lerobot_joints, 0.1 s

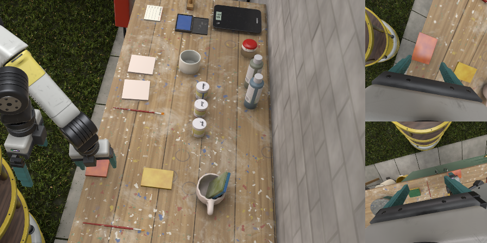R joints -17 8 0 94 -9 80 19, 506 -85 295, 0 0 -100, 0 100 0, 110. L joints -13 34 5 98 -32 55 -43, 612 73 62, 7 23 -97, 98 15 10, 88. Camera 861 -637 1211, 0 63 -78, 99 10 7
{"right_j1.pos": -16.6, "right_j2.pos": 8.0, "right_j3.pos": 0.3, "right_j4.pos": 94.3, "right_j5.pos": -9.0, "right_j6.pos": 80.4, "right_j7.pos": 18.6, "right_grip.pos": 100, "left_j1.pos": -13.5, "left_j2.pos": 34.0, "left_j3.pos": 5.2, "left_j4.pos": 98.4, "left_j5.pos": -31.6, "left_j6.pos": 55.1, "left_j7.pos": -43.4, "left_grip.pos": 80}

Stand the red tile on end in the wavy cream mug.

{"right_j1.pos": -16.6, "right_j2.pos": 8.0, "right_j3.pos": 0.3, "right_j4.pos": 94.3, "right_j5.pos": -9.0, "right_j6.pos": 80.5, "right_j7.pos": 18.6, "right_grip.pos": 100, "left_j1.pos": -12.8, "left_j2.pos": 36.3, "left_j3.pos": 6.2, "left_j4.pos": 97.5, "left_j5.pos": -31.6, "left_j6.pos": 57.8, "left_j7.pos": -48.0, "left_grip.pos": 80}
